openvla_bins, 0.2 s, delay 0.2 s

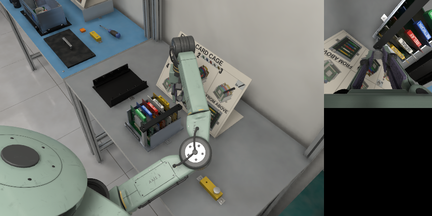R 71 -46 1103, 0 66 76, -99 -13 11, 23. Base. Camera 989, 0 -65 -76

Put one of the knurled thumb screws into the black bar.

128 128 128 128 128 128 1 128 128 128
